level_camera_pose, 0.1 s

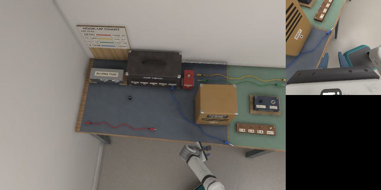R 234 1491 188, 56 82 14, 30 -4 -95, 32. Base. Camera 1609, -9 93 35, 100 10 0
R559873297556582514530496405032 B500500500

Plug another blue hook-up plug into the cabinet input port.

R570879307562578499505495400032
